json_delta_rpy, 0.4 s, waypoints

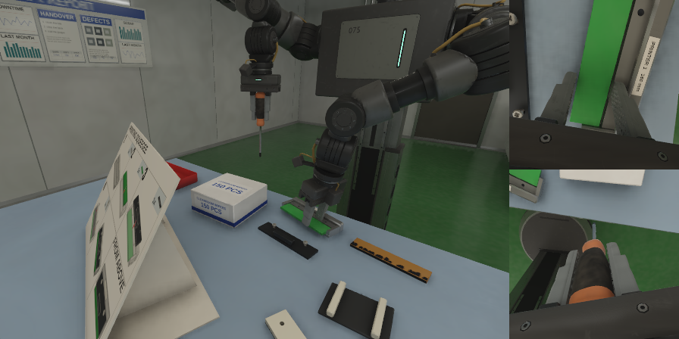R 385 -235 256, 0 0 -100, 34 -94 0, 29. L 473 3 29, -8 -21 -97, -95 32 1, 40. Base. Camera 1035 232 392, -75 -56 -36, -60 80 0

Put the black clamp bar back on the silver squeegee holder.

{"right": {"position": {"x": -0.1, "y": -0.2, "z": 0.8}, "rotation": {"roll": 0.4, "pitch": 0.2, "yaw": 0.0}, "grip": 0.00}, "left": {"position": {"x": -1.3, "y": -13.5, "z": -0.6}, "rotation": {"roll": 3.0, "pitch": 8.6, "yaw": -0.2}}}
